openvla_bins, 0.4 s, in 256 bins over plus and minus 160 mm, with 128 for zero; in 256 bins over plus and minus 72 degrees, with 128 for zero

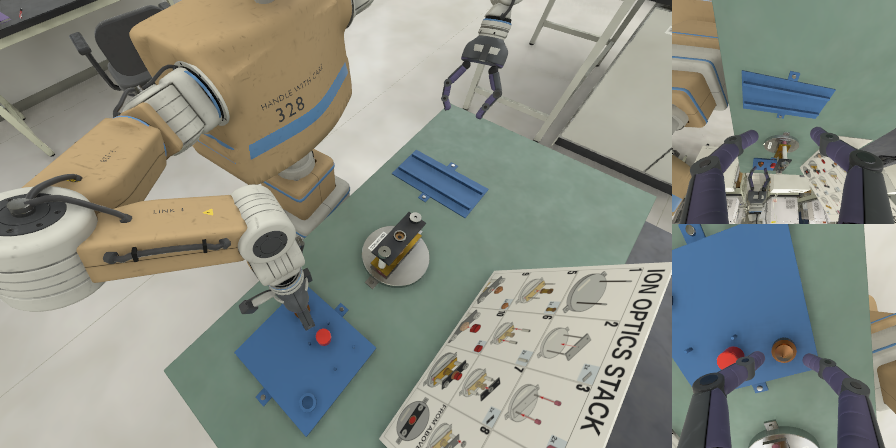R -75 167 625, 5 53 85, -48 -73 48, 44, tips 0 -31 146, 0 30 147. L 308 -278 734, -18 84 51, 89 36 -27, 60, tips 0 39 146, 0 -38 146. Base. Camera 663, -5 -53 -85

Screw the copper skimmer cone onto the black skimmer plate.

129 137 142 128 128 128 58 128 133 128 128 122 128 128 128 128 128 128 128 122 128 128 128 128 128 128 128 128 128
